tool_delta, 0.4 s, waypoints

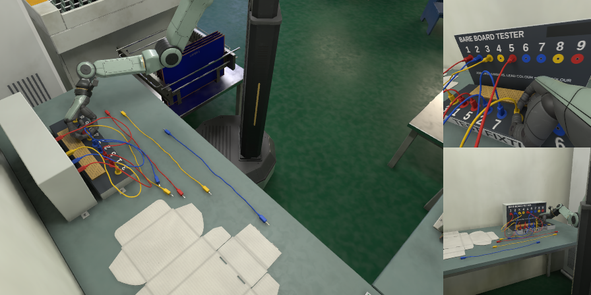R -526 950 828, 42 77 -48, -74 -1 -67, 0, tips 22 43 129, 24 69 133, 8 54 75, -13 52 67. Base. Camera 1761, 0 78 63, 100 0 0

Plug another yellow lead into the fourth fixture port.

R501500499500499500500t500499500i501501500m500500500r500500500 B500500500
